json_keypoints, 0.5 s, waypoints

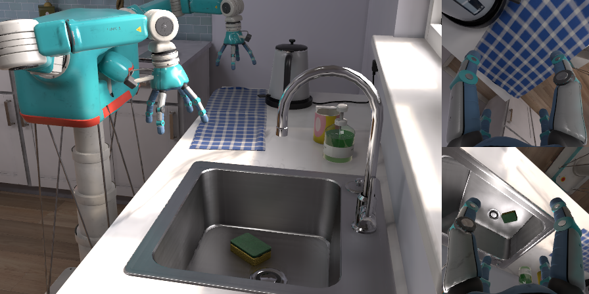R 438 -398 1116, 14 0 -99, 17 98 3, 126, tips 0 -72 123, 73 0 123, 0 73 123, -73 0 123. L 410 469 1047, 7 1 -100, 7 -100 0, 126, tips 0 73 123, 73 0 123, 0 -73 123, -72 0 123. Camera 780 -1455 1506, -20 90 -39, 98 22 0
{"right": {"points": [421.0, -398.5, 1234.6, 425.2, -470.0, 1113.7, 450.3, -326.1, 1117.8], "thumb": [0.0, -72.4, 122.8], "index": [72.5, 0.0, 123.1], "middle": [0.0, 72.7, 123.1], "ring": [-72.5, 0.0, 122.8]}, "left": {"points": [401.8, 467.7, 1166.8, 415.3, 395.9, 1046.8, 405.0, 541.7, 1047.4], "thumb": [0.0, 72.6, 123.1], "index": [72.8, 0.0, 123.3], "middle": [0.0, -72.9, 123.1], "ring": [-72.4, 0.0, 123.3]}}

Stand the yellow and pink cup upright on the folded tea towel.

{"right": {"points": [421.2, -398.3, 1234.6, 425.4, -469.8, 1113.7, 450.5, -325.9, 1117.8], "thumb": [0.0, -73.2, 123.0], "index": [72.8, 0.0, 123.0], "middle": [0.0, 72.6, 123.2], "ring": [-72.4, 0.0, 123.2]}, "left": {"points": [414.1, 283.1, 1166.6, 448.2, 205.3, 1054.7, 459.4, 351.0, 1052.3], "thumb": [0.0, 72.4, 123.2], "index": [72.6, 0.0, 123.4], "middle": [0.0, -72.8, 123.1], "ring": [-73.0, 0.0, 123.4]}}
